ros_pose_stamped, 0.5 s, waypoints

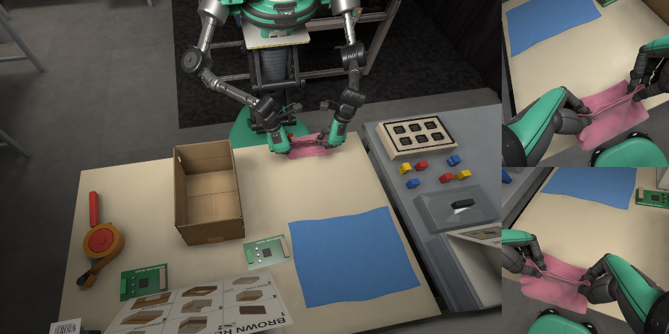R 537 -53 845, -39 48 -79, 89 -2 -45, 0, tips 16 40 124, 22 52 126, 6 49 125, -13 47 122, -27 49 110. L 532 61 835, -44 -31 -85, -89 1 46, 0, tips 16 -44 124, 23 -54 127, 2 -47 125, -13 -47 122, -27 -49 109. Base. Camera 1118 -307 1711, -50 9 -86, 17 99 0
right_pose: {position: {x: 0.5366, y: -0.0534, z: 0.8452}, orientation: {x: -0.714, y: -0.619, z: -0.013, w: 0.328}}
right_gripper: {position: 0.0000}
right_thumb: {thumb_x: 0.0158, thumb_y: 0.0402, thumb_z: 0.1242}
right_index: {index_x: 0.0215, index_y: 0.0515, index_z: 0.1260}
right_middle: {middle_x: 0.0059, middle_y: 0.0486, middle_z: 0.1254}
right_ring: {ring_x: -0.0126, ring_y: 0.0470, ring_z: 0.1220}
right_little: {little_x: -0.0272, little_y: 0.0488, little_z: 0.1096}
left_pose: {position: {x: 0.5321, y: 0.0609, z: 0.8353}, orientation: {x: 0.702, y: -0.655, z: -0.057, w: 0.272}}
left_gripper: {position: 0.0000}
left_thumb: {thumb_x: 0.0160, thumb_y: -0.0439, thumb_z: 0.1241}
left_index: {index_x: 0.0226, index_y: -0.0538, index_z: 0.1267}
left_middle: {middle_x: 0.0024, middle_y: -0.0467, middle_z: 0.1249}
left_ring: {ring_x: -0.0125, ring_y: -0.0473, ring_z: 0.1218}
left_little: {little_x: -0.0274, little_y: -0.0487, little_z: 0.1092}
base: {forward: 0.0000, left: 0.0000, turn_left: 0.000}

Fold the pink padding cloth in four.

right_pose: {position: {x: 0.5389, y: -0.0536, z: 0.8375}, orientation: {x: -0.714, y: -0.605, z: 0.018, w: 0.351}}
right_thumb: {thumb_x: 0.0209, thumb_y: 0.0795, thumb_z: 0.1012}
right_index: {index_x: 0.0184, index_y: 0.0267, index_z: 0.1137}
right_middle: {middle_x: 0.0047, middle_y: 0.0375, middle_z: 0.1191}
right_ring: {ring_x: -0.0126, ring_y: 0.0474, ring_z: 0.1219}
right_little: {little_x: -0.0273, little_y: 0.0495, little_z: 0.1095}
left_pose: {position: {x: 0.5350, y: 0.0619, z: 0.8276}, orientation: {x: 0.700, y: -0.643, z: -0.088, w: 0.297}}
left_gripper: {position: 0.0006}
left_thumb: {thumb_x: 0.0208, thumb_y: -0.0814, thumb_z: 0.1014}
left_index: {index_x: 0.0182, index_y: -0.0267, index_z: 0.1137}
left_middle: {middle_x: 0.0055, middle_y: -0.0365, middle_z: 0.1189}
left_little: {little_x: -0.0274, little_y: -0.0494, little_z: 0.1092}
